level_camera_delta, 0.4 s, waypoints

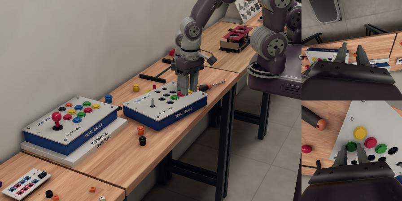R 129 815 1791, -1 100 1, -8 1 -100, 32. L 130 646 1386, 0 100 0, -76 0 -65, 32. Base. Camera 893, 0 44 90, 100 1 0

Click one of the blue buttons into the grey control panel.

R510482530500508500500 L500500500500500500500 B500500500
